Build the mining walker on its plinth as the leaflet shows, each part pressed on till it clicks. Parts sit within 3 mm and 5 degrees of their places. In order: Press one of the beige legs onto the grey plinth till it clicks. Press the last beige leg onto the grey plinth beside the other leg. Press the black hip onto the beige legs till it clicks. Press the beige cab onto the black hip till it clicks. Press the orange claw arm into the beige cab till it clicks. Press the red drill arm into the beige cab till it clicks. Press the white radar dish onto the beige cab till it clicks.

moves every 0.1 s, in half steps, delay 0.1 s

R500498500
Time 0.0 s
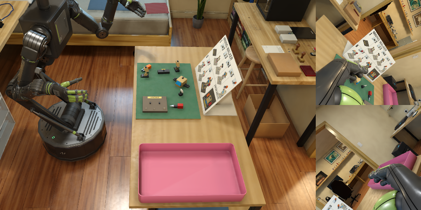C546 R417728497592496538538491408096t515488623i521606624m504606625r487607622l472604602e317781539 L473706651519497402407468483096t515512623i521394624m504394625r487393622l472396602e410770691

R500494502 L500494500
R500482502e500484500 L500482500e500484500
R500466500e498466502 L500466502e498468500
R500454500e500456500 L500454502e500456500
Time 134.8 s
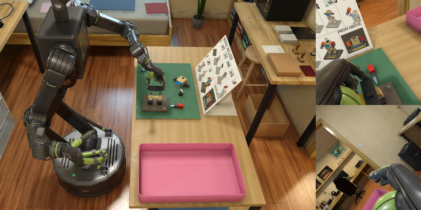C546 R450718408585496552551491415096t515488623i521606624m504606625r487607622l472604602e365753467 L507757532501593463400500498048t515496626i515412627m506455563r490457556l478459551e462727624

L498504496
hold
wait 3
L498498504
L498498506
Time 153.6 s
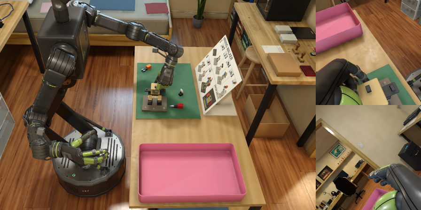C546 R450718408585496552551491415096t515488623i521606624m504606625r487607622l472604602e364753467 L506754530461590518503482598032t515486624i516421625m506455563r490457556l478458551e474713596

hold
L498498502
L498502502t505465491i504536489
L498502502t502488498i501513498
Lt500501500i499499500
Lt499503500i498497500
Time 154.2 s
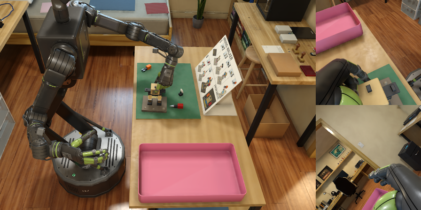C546 R450718408585496552551491415096t515488623i521606624m504606625r487607622l472604602e364753467 L506755530461591518503482598034t516486624i517420625m506455563r490457556l478458551e474713596

Lt500505500i500496500
Lt500514499i499487500m500501505r500501502l500502503
Lt500510500i499486500m500502507r500502506l500501503
Lt500505500i499494500m500501507r500501504l501502506
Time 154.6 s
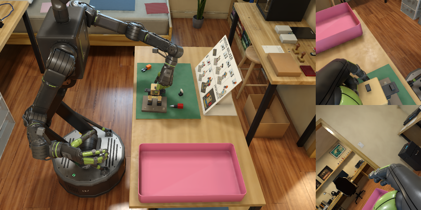C546 R450718408585496552551491415096t515488623i521606624m504606625r487607622l472604602e364753467 L506755530461590518503482598044t515493624i516413626m506456564r490458557l478459551e474713596

Lt500499500i500503500m500500506l500500503
Lt500498500i500505500r500500502l500500503
Lm500499503l500500502
Lr500500502
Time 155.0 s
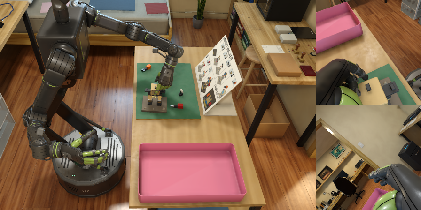C546 R450718408585496552551491415096t515488623i521606624m504606625r487607622l472604602e364753467 L506755530461590518503482598050t515498624i515409626m506457573r490459561l478460556e474713596

Lm500500501r500500502
Lr500500502l501500501
Lr500500502
hold
L498500502r500501501l500501501
Lr500501501
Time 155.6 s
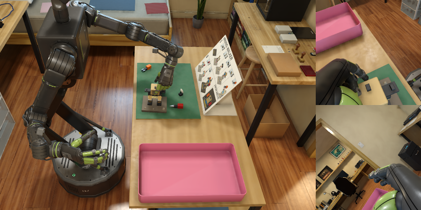C546 R450718408585496552551491415096t515488623i521606624m504606625r487607622l472604602e364753467 L506755530461590518503482598049t515497624i515410626m506457574r490459565l479460559e474713596

hold
hold
L498478502
L498458506500498500500
L497450520500490496500
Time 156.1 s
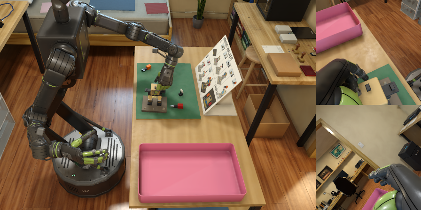C546 R450718408585496552551491415096t515488623i521606624m504606625r487607622l472604602e364753467 L506754530461590518503482598049t515497624i515410626m506457574r490460566l479461560e474712596

L495454536500480492500t500493500i500505500
L490468552500472490500t500488500i500511500
L490486560500468490500t500498500i500501500
L490500560500466490500t501488499i501511499m500500498r500500499l500500499
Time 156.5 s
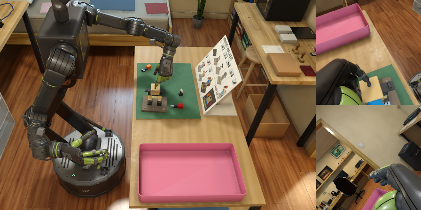C546 R450718408585496552551491415096t515488623i521606624m504606625r487607622l472604602e364753467 L506745537464592513489482598040t515491624i515415626m506457574r490460566l479461560e473712609

L490506556500466490500t500497500i500504500m500499500r500500501l501500500e471510581
L492508550502466490500t500497500m500500501r500500501
L492510548504466490500i499499500m500500501
L490512548504466490500
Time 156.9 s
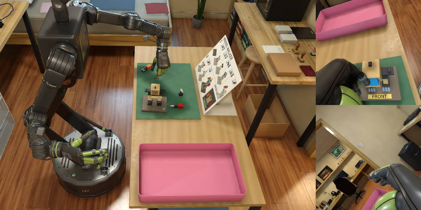C546 R450718408585496552551491415096t515488623i521606624m504606625r487607622l472604602e365753467 L504746549469595505462483591031t515485624i515421626m506456574r490460566l479461560e467714627

L490512546504466488500
L493510544506466490500
L493510544506466490500
L493510542506466490500
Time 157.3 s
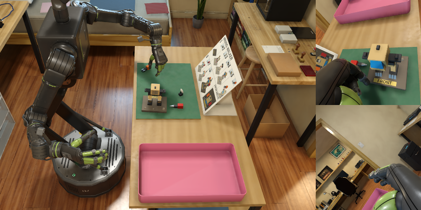C546 R450718408585496552551491415096t515488623i521606624m504606625r487607622l472604602e365753467 L503749559477597501436484575032t515485624i515421625m506456574r490460566l479461560e458716641

L493510540508466492500
L493512540508466492500
L495510540508466492500
L495510540510466492500
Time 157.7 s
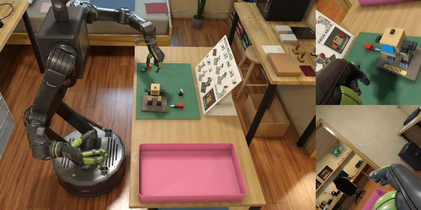C546 R450718408585496552551491415096t515488623i521606624m504606625r487607622l472604602e365753467 L502752567483599501419485557032t515485624i515421625m506456574r490460566l479461560e454716646

L495510540510466494500
L495510538510466494500
L495512540512466494500
L493512538512466496500
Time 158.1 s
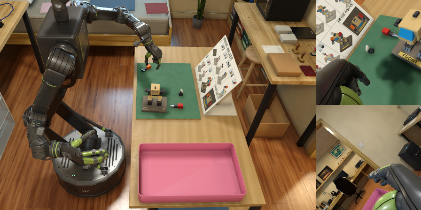C546 R450718408585496552551491415096t515488623i521606624m504606625r487607622l472604602e365753467 L501754576487599505407487533032t515485624i515421625m506456574r490460566l479461560e450717649

L495510538512466496500
L497510540512466498500
L495512540512466498500e498498504
L495512540512466498500
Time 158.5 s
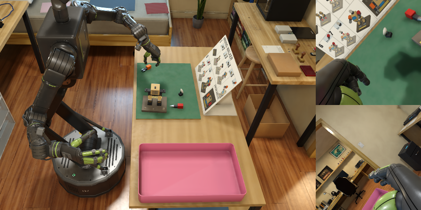C546 R450718408585496552551491415096t515488623i521606624m504606625r487607622l472604602e365753467 L500757586488599511401487503032t515485624i515421625m506456574r490460566l479461560e449718650

L497512540512468500500
L497514542512466500500
L495514544512466500500
L495514544512466502500
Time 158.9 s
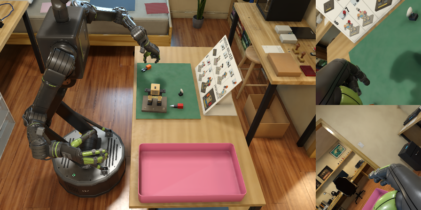C546 R450718408585496552551491415096t515488623i521606624m504606625r487607622l472604602e365753467 L499760595485598516404489476032t515485624i515421625m506456574r490460566l479461560e448719650

L496514546514466504500
L496516548512466504500
L496520550512466504500
L496522548510470504500
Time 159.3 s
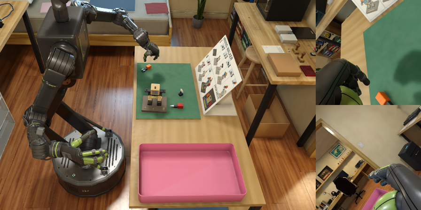C546 R450718408585496552551491415096t515488623i521606624m504606625r487607622l472604602e365753467 L498763604478596519412489454032t515485624i515421625m506456574r490460566l479461560e448720650

L497522542508474504500
L497522534508480504500
L497522524506484502500
L498520512504490502500
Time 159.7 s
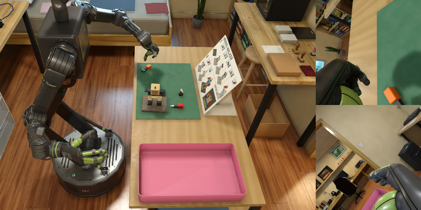C546 R450718408585496552551491415096t515488623i521606624m504606625r487607622l472604602e365753467 L497768613471594520424490436032t515485624i515421625m506456574r490460566l479461560e447722650

L500516504502494502500
L500510502e504498498
hold
hold
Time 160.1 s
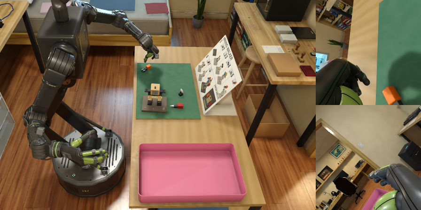C546 R450718408585496552551491415096t515488623i521606624m504606625r487607622l472604602e365753467 L497772615469593520428490432032t515485624i515421625m506456574r490460566l479461560e447723649

hold
hold
L500498500
hold
L502498498
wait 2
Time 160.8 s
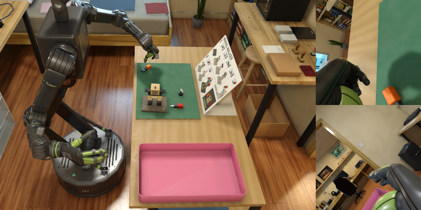C546 R450718408585496552551491415096t515488623i521606624m504606625r487607622l472604602e365753467 L497772615469593520428490432032t515485624i515421625m506456574r490460566l479461560e447723649

hold
L498510498
L498522496
L498532496
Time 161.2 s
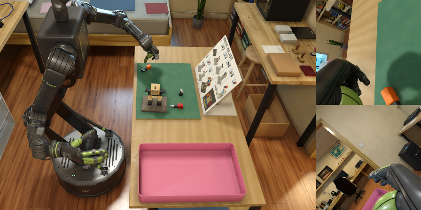C546 R450718408585496552551491415096t515488623i521606624m504606625r487607622l472604602e365753467 L497774614469593520427490432032t515485624i515421625m506456574r490460566l479461560e447723649

L498536496
L498534496
L500526498t499495500i500505500
L500518500t500492499i501508499m500500499r500500499l500500499
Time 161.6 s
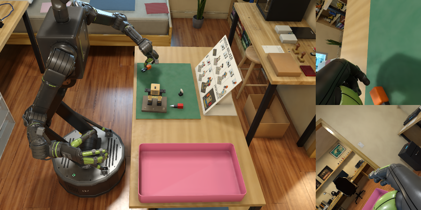C546 R450718408585496552551491415096t515488623i521606624m504606625r487607622l472604602e365753467 L497782613469593520428490432030t515484624i515422625m506456574r490460566l479461560e446727646

L498510500t500496500i500504500m500501500l499500500
L500504500t501490499i501510499m500500499r500500499l500500499
Lt500501500i500499500m500500501r500500501l500500501
Lt500502500
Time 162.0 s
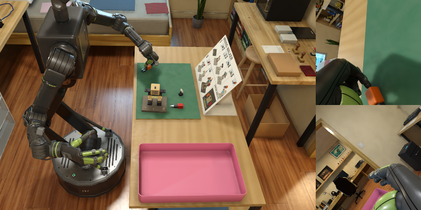C546 R450718408585496552551491415096t515488623i521606624m504606625r487607622l472604602e365753467 L497783613469593520428490432019t515478624i516431625m506457574r490460566l479461559e446727646

Lt500498501i499498501
Li499498501
Li500499500r500500499
Lt500493500l500500499
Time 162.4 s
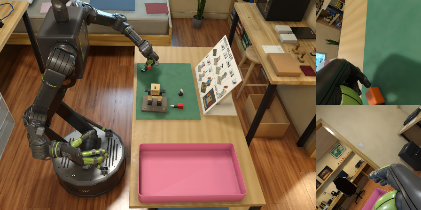C546 R450718408585496552551491415096t515488623i521606624m504606625r487607622l472604602e365753467 L497783613469593520428490432021t514478625i515426626m506457575r490460567l479461560e446727646

Lt501493500
Lt501493499
Lt501493498i500505499m500500499
Lt503482494i502517496m500500497r500499498l500499498
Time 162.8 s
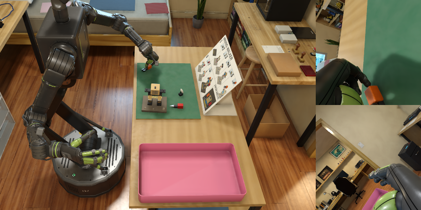C546 R449718408585496552551491415096t515488623i521606624m504606625r487607622l472604602e365753467 L497783613469593520428490432016t514473625i515426625m506457575r490460566l478461559e446727646

Lt504472489i504528492r500500497l501500497
Lt503477492i502522494m500500497r500500497l501499497
Lt503476491i502523493m500500497r500500497l501499498
Lt504473490i503526492m500500497r500500497l500500498
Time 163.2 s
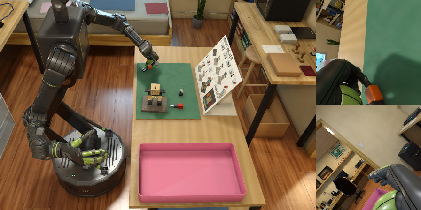C546 R450718408585496552551491415096t515488623i521606624m504606625r487607622l472604602e365753467 L497783613469593520428490432012t514470624i515429625m506457570r490460562l479460556e446727646

Lt503481493i503519495m500500497r500500497l500500498
Lt503480493i502520495m500500497r500500497l500500498
Lt503477491i502523493m500500497r500499497l500499498
L500496502t503479493i503521494m500500497l500499498
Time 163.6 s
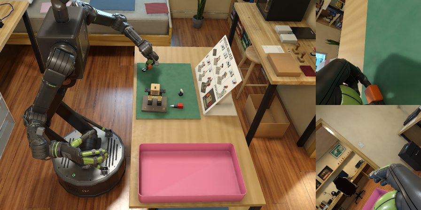C546 R450718408585496552551491415096t515488623i521606624m504606625r487607622l472604602e365753467 L497783613469593520428490432012t514470624i515429625m506456567r491459558l479460553e446727646

L498480502500502500500t502486496i502514497m500500497r499499498l500499498
L500458500500506498500t502488497i502512498l500499498
L500442500500516500500m500499498r499499499
L498432500500526500500e501462524
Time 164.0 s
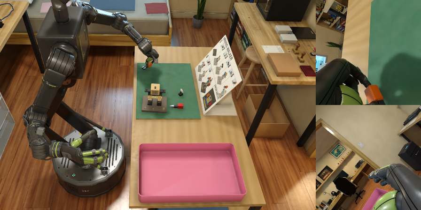C546 R450718408585496552551491415096t515488623i521606624m504606625r487607622l472604602e365753467 L497777613470593521425491435013t515470624i515428625m506456564r490459557l478458551e446726647

L498426498500534500500
L498426496500536500500m500499500r500499499
L500430492498536500500
L502436486498536502500
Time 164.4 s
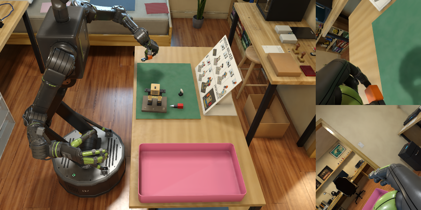C546 R450718408585496552551491415096t515488623i521606624m504606625r487607622l472604602e365753467 L497761612477593528411491456014t515471624i515428625m506455563r490458556l478458551e446718653

L505442476500538502500
L507448468500538500500
L507458460500538500500
L507468456500538500500
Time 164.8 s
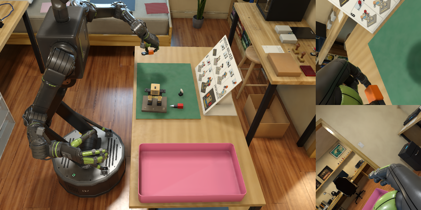C546 R450718408585496552551491415096t515488623i521606624m504606625r487607622l472604602e365753467 L498749607485593534402491483014t515470624i515428625m506455563r490457556l478458551e447712655

L510476452500536500500
L510482450498536500500e520486487
L510488450498538500500
L510492450500538500500t501486496i502515497
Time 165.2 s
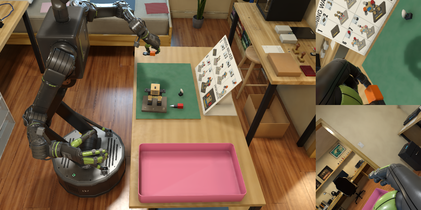C546 R450718408585496552551491415096t515488623i521606624m504606625r487607622l472604602e365753467 L501744595497593537402491515014t515470624i515428625m506455563r490457556l478458551e452709652

L510498448500536500500t500488497i501513497
L510500450498536500500
L510498450498538500500
L510498452498538500500
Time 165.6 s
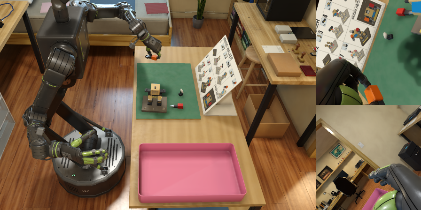C546 R450718408585496552551491415096t515488623i521606624m504606625r487607622l472604602e365753467 L504744585506593537408490539014t514471624i515429625m506455563r490457556l478458551e455709649

L510500450498538500500
L510500450498536500500
L510498450500536500500
L510498450500538500500
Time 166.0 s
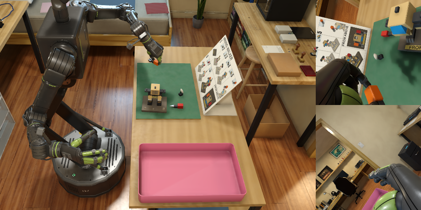C546 R450718408585496552551491415096t515488623i521606624m504606625r487607622l472604602e365753467 L506744573515593533423490563014t514471624i515429625m506455563r490457556l478458551e458710645

L512498450498538500500
L512498450498536498500t502485496i502514497
L510498448498536498500t502482494i503517495
L510500446498538500500t502484495i502515496r500499500
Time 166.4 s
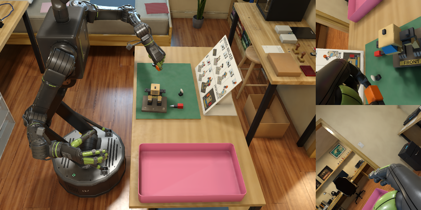C546 R450718408585496552551491415096t515488623i521606624m504606625r487607622l472604602e365753467 L509744561525593528444490582014t514471624i515429625m506455563r490457556l478458551e462709640

L512500444500538500500t502486496i502514497e521492471
L514498442500536500500t502482495i502517496
L514498440498536500500t502479493i502520494
L514502438498536500500t503476492i503524493
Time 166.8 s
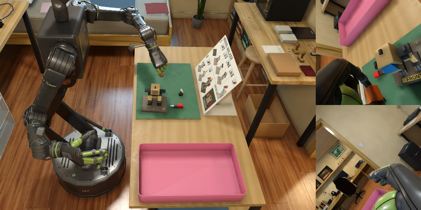C546 R450718408585496552551491415096t515488623i521606624m504606625r487607622l472604602e365753467 L513744546532593519473490596014t514470624i516429625m506455563r490457556l478458551e468708630

L514502440498534500500t503474490i503527491
L512504444498530500500t504471488i504529489
L510506454500524498500
L507510464500518498500
